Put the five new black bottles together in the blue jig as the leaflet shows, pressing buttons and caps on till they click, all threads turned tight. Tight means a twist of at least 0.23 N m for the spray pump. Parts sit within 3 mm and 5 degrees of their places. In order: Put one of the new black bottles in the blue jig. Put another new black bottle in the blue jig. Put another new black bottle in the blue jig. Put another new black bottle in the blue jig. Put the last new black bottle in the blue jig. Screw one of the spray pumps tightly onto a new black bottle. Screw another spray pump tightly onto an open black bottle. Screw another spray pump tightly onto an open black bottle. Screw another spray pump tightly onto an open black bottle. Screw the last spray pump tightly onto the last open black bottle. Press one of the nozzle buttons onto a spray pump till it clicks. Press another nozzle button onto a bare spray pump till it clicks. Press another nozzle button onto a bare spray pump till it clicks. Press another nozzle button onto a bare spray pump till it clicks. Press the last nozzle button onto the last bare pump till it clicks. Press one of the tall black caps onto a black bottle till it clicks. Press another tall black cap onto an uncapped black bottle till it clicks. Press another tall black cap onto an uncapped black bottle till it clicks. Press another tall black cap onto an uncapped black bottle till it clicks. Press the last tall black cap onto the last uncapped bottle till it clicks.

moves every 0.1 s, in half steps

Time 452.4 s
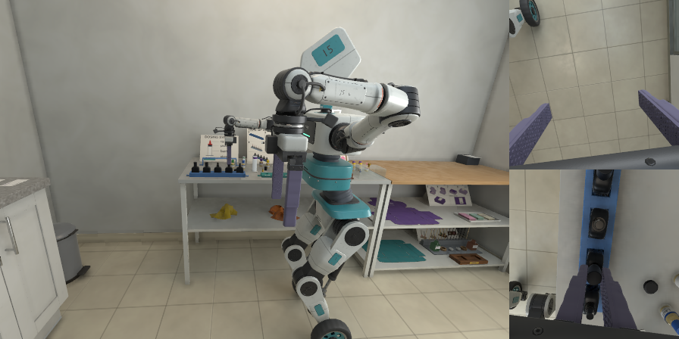C516 R463597611500600500497500600019e529537646 L518559372500600500510500400128e588499398

R500510500500550500500
R500506500500578500500
R500504500500592500500
R500502500500596500500
R500502500500594500500
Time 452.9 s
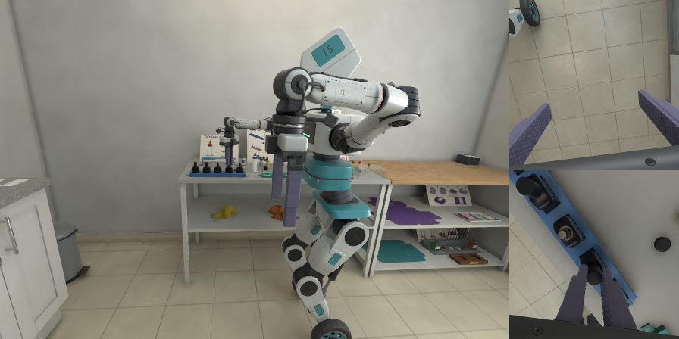C516 R463598611500600500568500573019e529538647 L518559372500600500510500400128e588499398

R500504500500588500500
R500508500500562500500
R500510500500532500500
R500514500501514498500
R500518500
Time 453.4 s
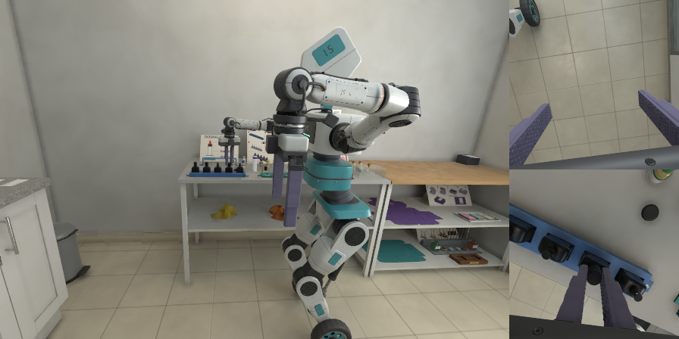C516 R463599611500600500592500540019e529539646 L518559371500600500510500400128e588499398

hold
hold
R499508502500500500510
R499502502500500500516
R500500500
R500500500
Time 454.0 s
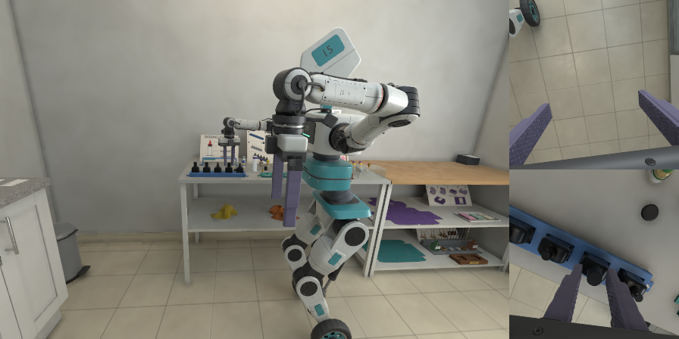C516 R463599611500600500592500540035e529539646 L518559372500600500510500400128e588500398

hold
R500494500
R500472500
R503448502
R515432510500502500500e506468509
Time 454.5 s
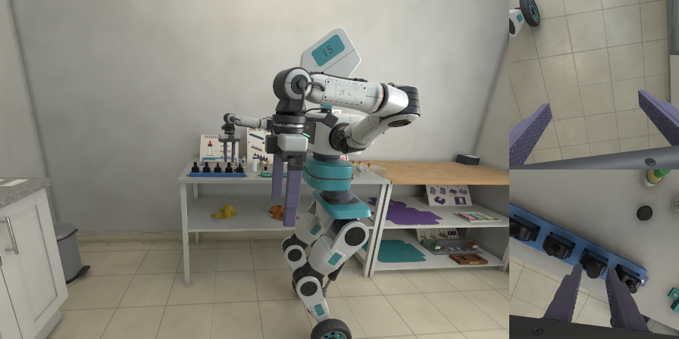C516 R464591612500600500592500540035e529537646 L518559371500600500510500400128e588499398

R530428519500504500500
R556448535498506499500
R575476549498508499500
R585494556498508499500
R588500556501508498500
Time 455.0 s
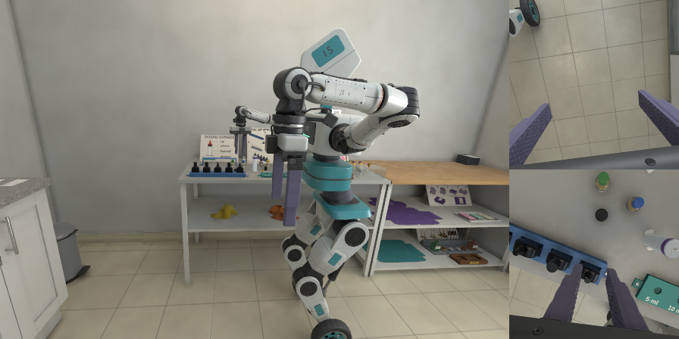C516 R482582624499600500594501533035e544532657 L518559372500600500510500400128e588500398

R589502554501508498500
R588502556500508497500
R587502557500508497500
R587500557500508497500
R588500556498508499500
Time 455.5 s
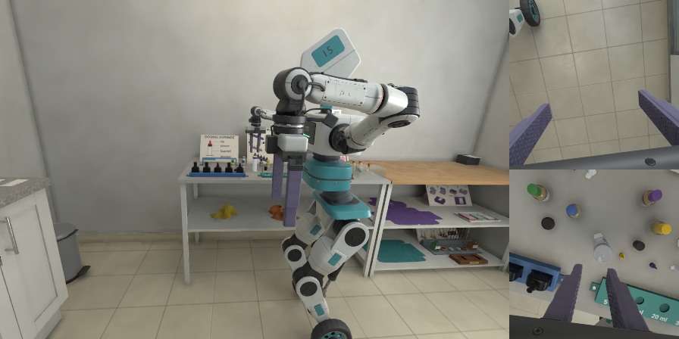C516 R506582640499600500597501526035e572530666 L518559372500600500510500400128e588500398

R586504555500508500500
R581514551501508498500
R569530545500508497500
R549560531500508497500
R530580519500508500500
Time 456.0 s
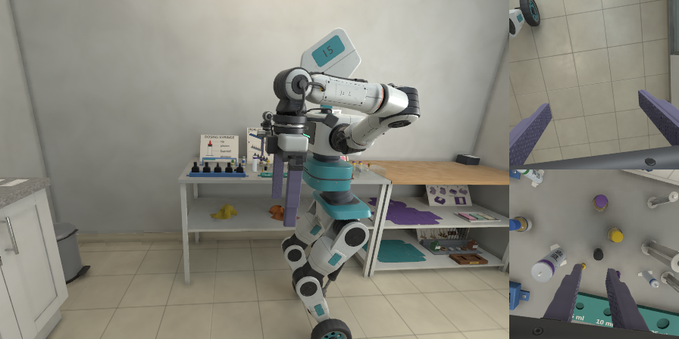C516 R524592651500600500598500518035e597526665 L518559372500600500510500400128e588500398

R515574510
R505554503500502500500e500502500
R500528500e496510502
Re497502500
hold
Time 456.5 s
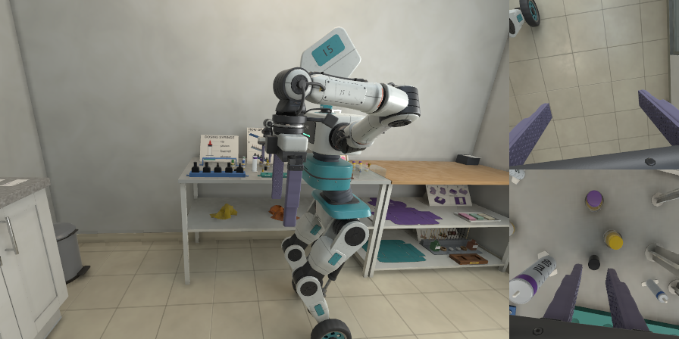C516 R525602652500600500599500517035e598526664 L518559372500600500510500400128e588499398

hold
R499518502
R499538504
R499546504
R500546503
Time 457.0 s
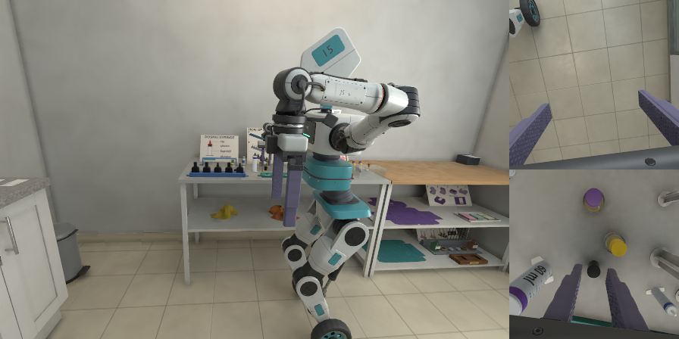C516 R524610653500600500599500517035e597525665 L518559372500600500510500400128e588499398

R500536500
R500526500
R500514500
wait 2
R500500500500500500464
hold
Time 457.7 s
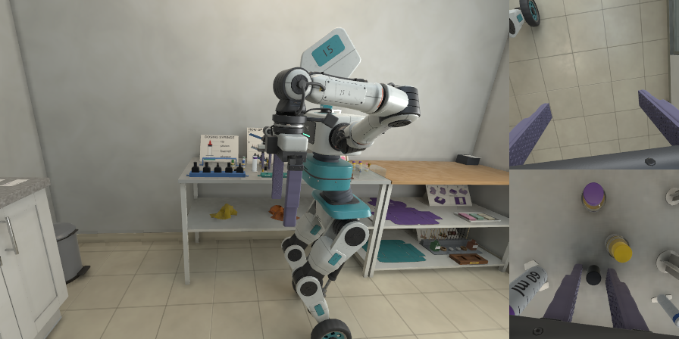C516 R525615653500600500599500517035e596525665 L518559372500600500510500400128e588499398

hold
hold
hold
hold
R500496500
R500472500
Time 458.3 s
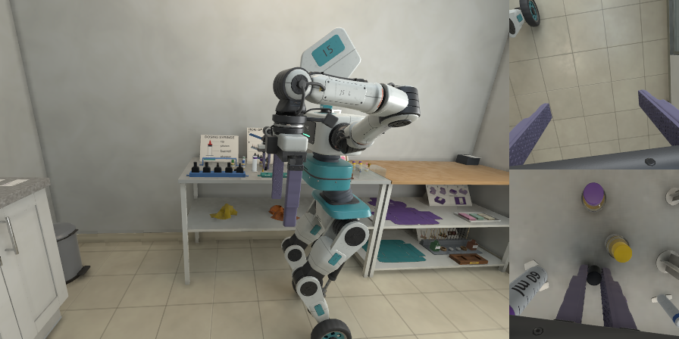C516 R525614653500600500599500517019e596525665 L518559372500600500510500400128e588499398

R498444499e514506498
R495418494
R488404489
R478402479
R466410466
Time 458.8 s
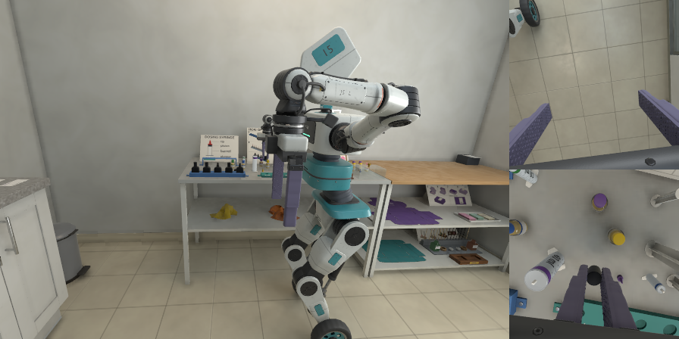C516 R522592651499600500599501517019e596526665 L518559371500600500510500400128e588499398

R449430451501490498500
R434452438501478498500
R424476431500460497500
R421494428498446499500
R420502426499440502500
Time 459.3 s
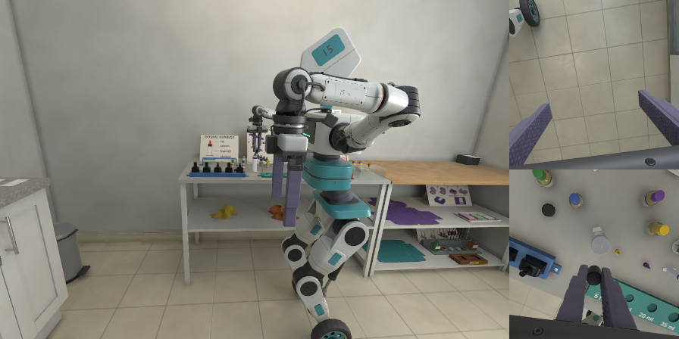C516 R504581634501600500590499544019e570530666 L518559372500600500510500400128e588499398

R420502426500438503500
R422504427499438502500e401510470
R426506432499444502500e411506466
R441510448500458503500e435506471
R461514465500474503500e456504479
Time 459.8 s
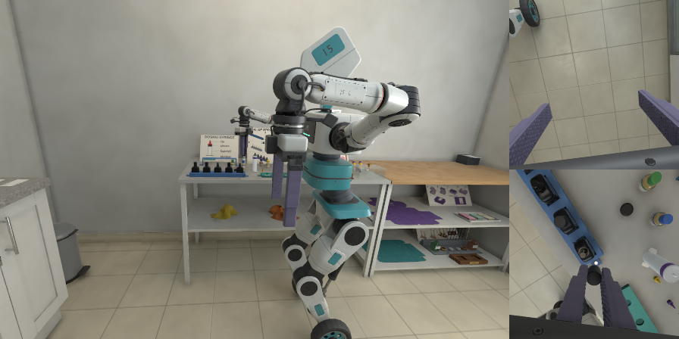C516 R485582615501600500555499583019e544533657 L518559371500600500510500400128e588499398

R481508482499488502500
R494502495
hold
hold
R493526503
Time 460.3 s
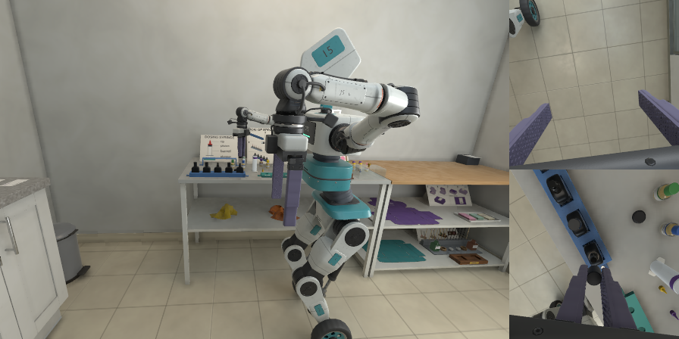C516 R482584613500600500551500586019e541533656 L518559372500600500510500400128e588500398

R488550503
R492558504
R499550502
R500534500502508501500
R500520500500520500500
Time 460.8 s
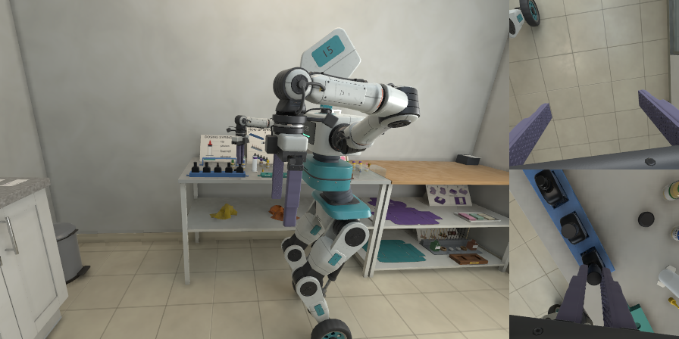C516 R480596613500600500553500585019e542536656 L518559372500600500510500400128e588500398

R500512500500550500500
R500508500500578500500
R500504500500592500500
R500502500500596500500
R500502500500594500500
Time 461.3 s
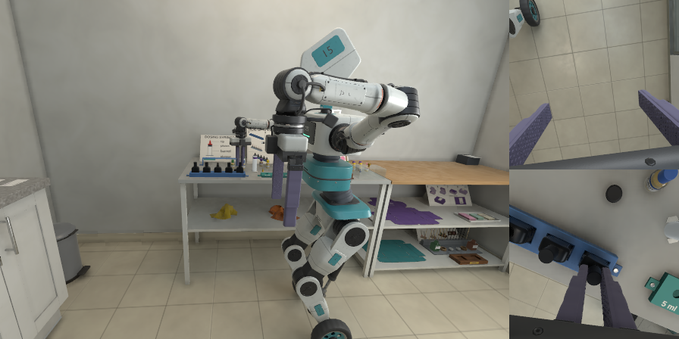C516 R480598613500600500595500530019e542537656 L518559372500600500510500400128e588500398

R502504501500588500500
R502506501500562500500
R500510500500534500500
R500512500501514498500
R500516500
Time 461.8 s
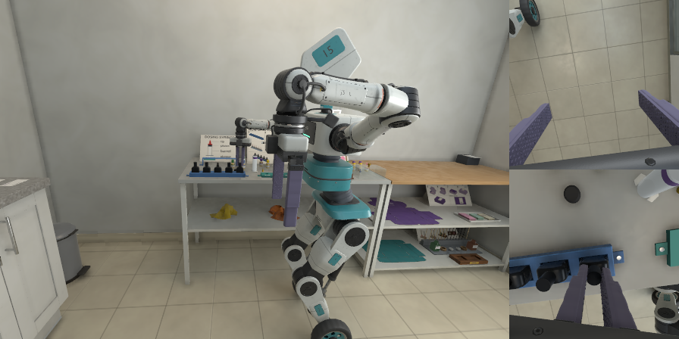C516 R480599613500600500598500481019e542538656 L518559371500600500510500400128e588500398

hold
hold
R502508501500500500510
R502502501500500500517
R500500500
hold
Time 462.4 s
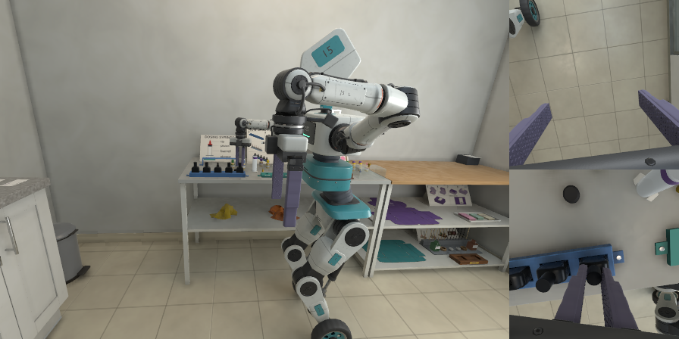C516 R480599613500600500598500480032e542538656 L518559372500600500510500400128e588500398

R500500500
R500496500
R500472500
R504444505500496500540e497476500
R520430520500484500540
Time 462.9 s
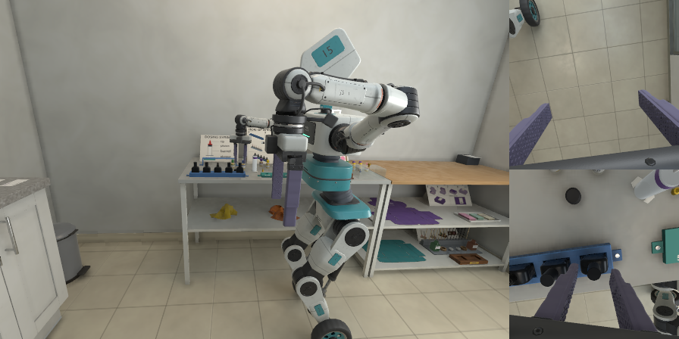C516 R481593614500600500598500482057e542536656 L518559372500600500510500400128e588500398

R542430540500472500540
R560446560500460500540
R570466570500454500529
R577482575500452497500
R577490575500450497500
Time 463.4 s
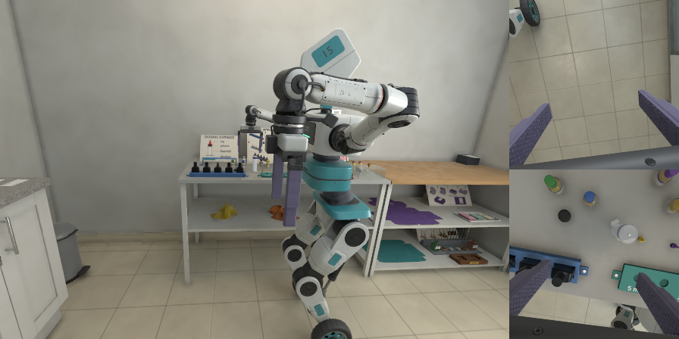C516 R497580630499600500598501519126e562531664 L518559372500600500510500400128e588500398

R578496576501450498500e604482516
R578498576501452498500
R577500578500452500500
R577500578500450500500
R578500576501450498500
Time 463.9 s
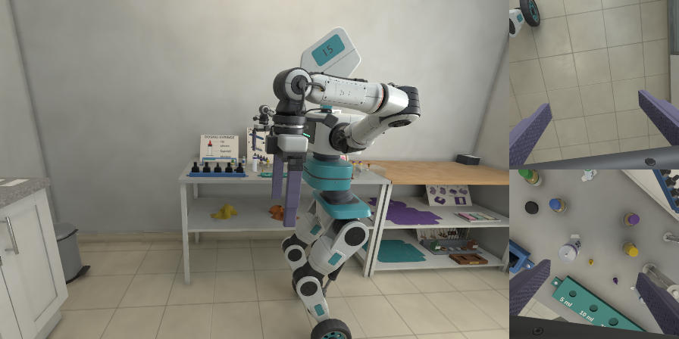C516 R518580652499600500579501562126e591527666 L518559371500600500510500400128e588499398

R578500576501450498500
R577500578501450498500e577502479
R577500578500452500500e573492474
R578500576500452500500e568480470
R577498578501450498500
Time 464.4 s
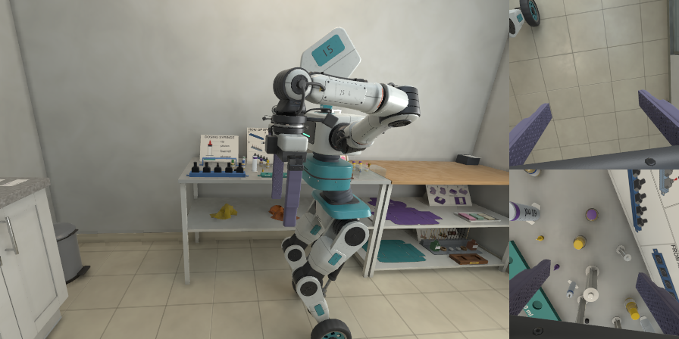C516 R540580673499600499542501591126e613525659 L518559372500600500510500400128e588500398

R576500576501452498500
R574500572501456498500
R561500559503470500500
R544500541501486498500
R521500522501494498500e508506496
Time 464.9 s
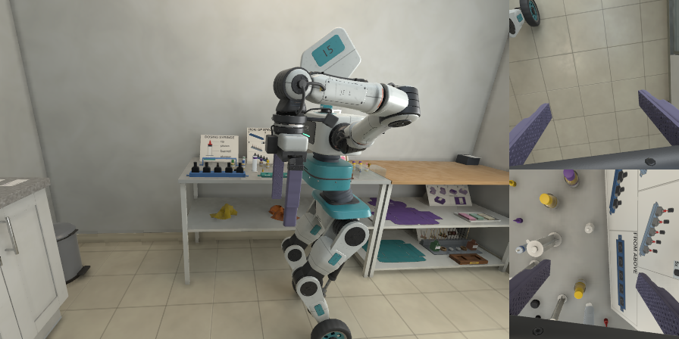C516 R557580691500600500511500599126e622524654 L518559371500600500510500400128e588500398

hold
hold
hold
R500500500 B496500500
B483500500
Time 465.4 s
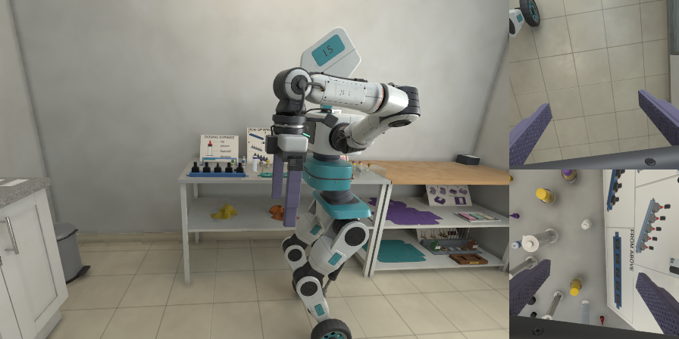C516 R558580691500600500510500600126e623524655 L518559372500600500510500400128e588499398

B468500500
B459500500
B462500500
B474500500
hold
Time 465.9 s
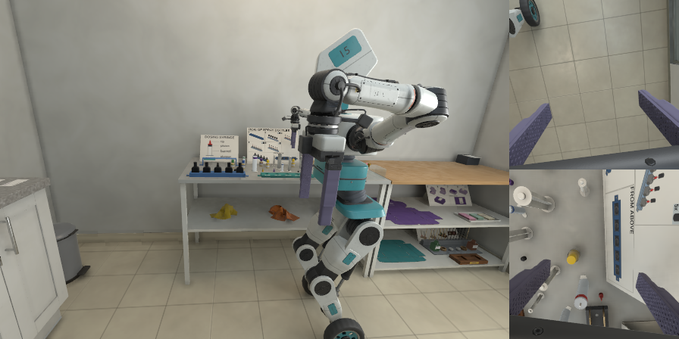C516 R577579693500600500510500599126e640524656 L537559373500600500510500400128e606499400

hold
hold
hold
hold
hold
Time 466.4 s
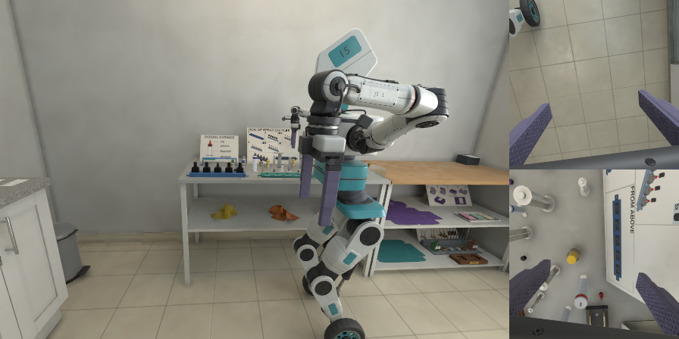C516 R576580693500600500510500600126e640524656 L536559373500600500510500400128e606499400

hold
R513478499
R530460497e519474484
R560462496e538466468
R586474497e555482454
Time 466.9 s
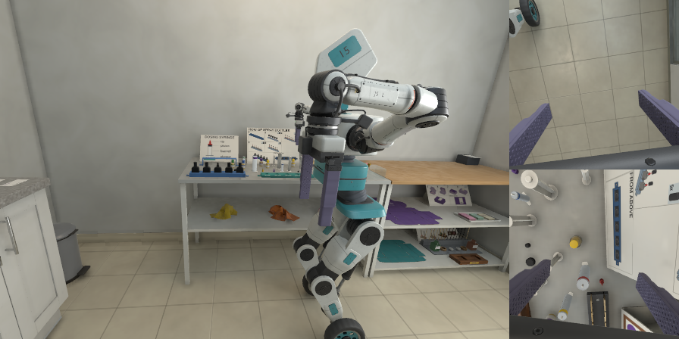C516 R586573693500600501510499600126e645520653 L536559373500600500510500400128e606499400

R597486506e553496454
R598496518500496500500e544506460
R587500543500480500500
R571502566498462499500
R545502584500450497500
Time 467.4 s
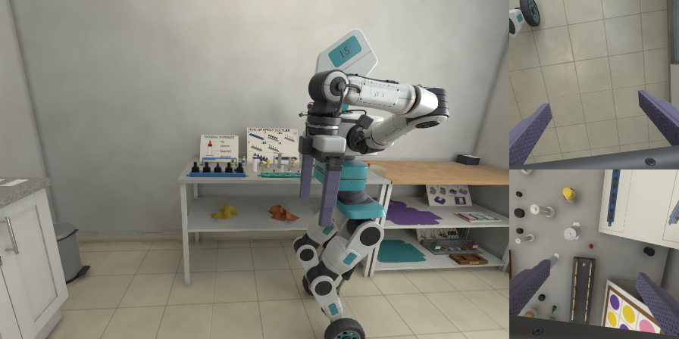C516 R609572704500600500490500599126e654521645 L536559373500600500510500400128e606500400

R523504595501442498500
R508512599501440498500
R501522592501444498500
R496532564503458500500
R497536535504474498500
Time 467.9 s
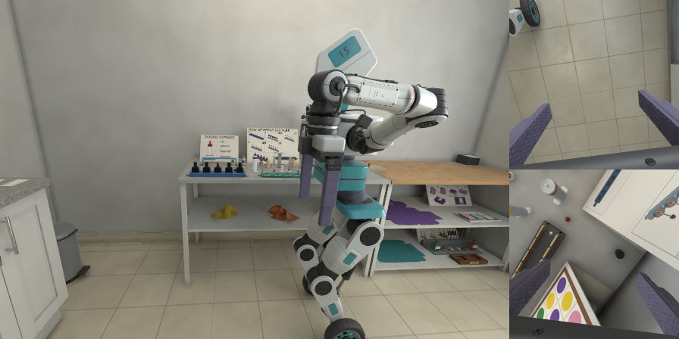C516 R610577726499600499445500584126e639521657 L536559373500600500510500400128e606500400

R498522516504488498500
R498508506501496498500
hold
hold
R497518505
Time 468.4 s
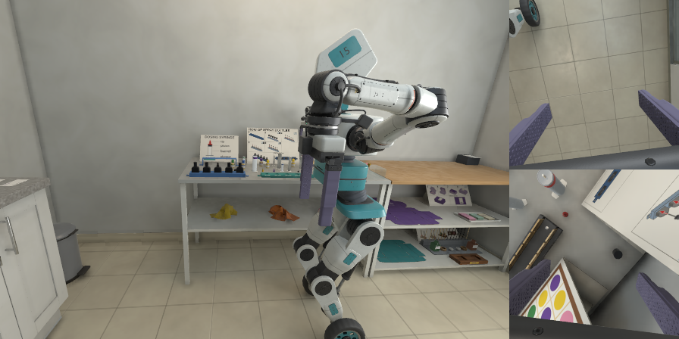C516 R610579727500600500442500582126e637522658 L536559373500600500510500400128e606500400

R494538508e495526506
R494548508e495530506
R495552506e498520503
R498552503e502520497
R500550500
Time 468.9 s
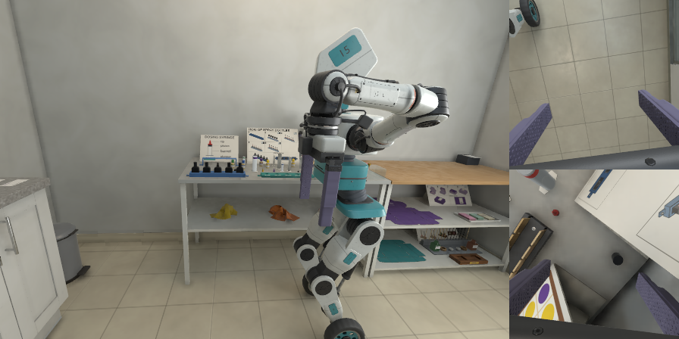C516 R609593728501600500442500582126e636528659 L536559373500600500510500400128e606499400

R500550500
R500550500
R500550500
R500550500
R500550500
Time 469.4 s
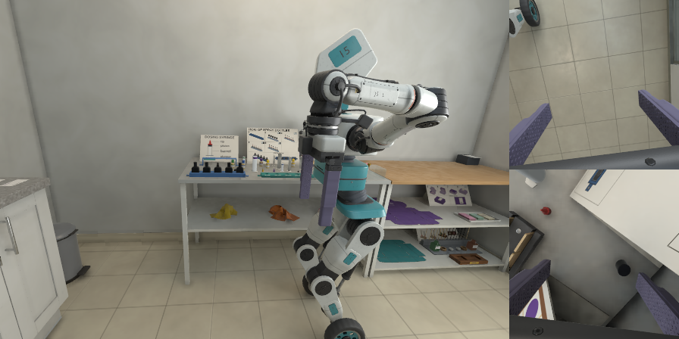C516 R609607728500600500442500582126e636533659 L536559373500600500510500400128e606499400

R500548500
R499540502e497526498
R500530500e498520499
R500518500
hold
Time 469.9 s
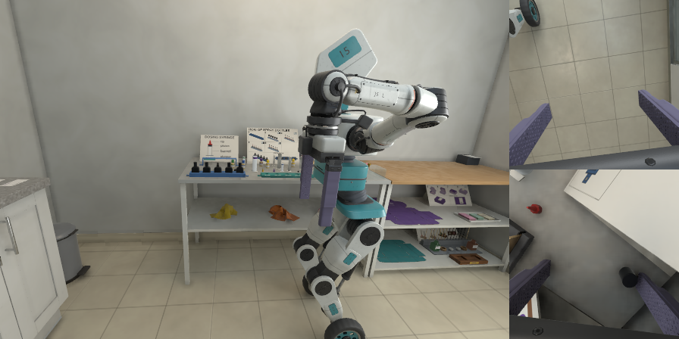C516 R609616729500600500442500582126e635538659 L536559373500600500510500400128e606500400

hold
hold
R501500498502500501460
R501500498502500501460
R502498501500500500460
hold
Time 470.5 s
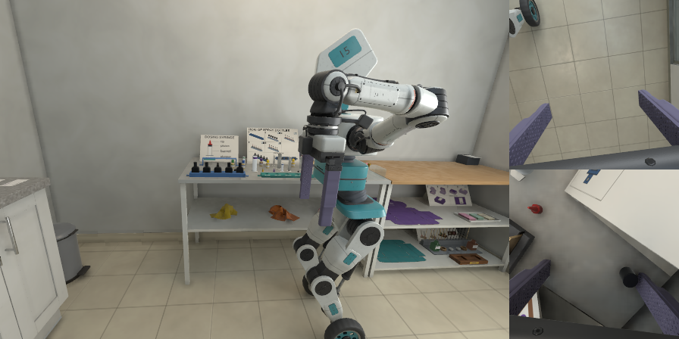C516 R609616729500600500442500582123e636538659 L536559373500600500510500400128e606499400

R499500502500500500460
R498500499500500500460
R498500499500500500460
R500500500500500500460
R502500501500500500460
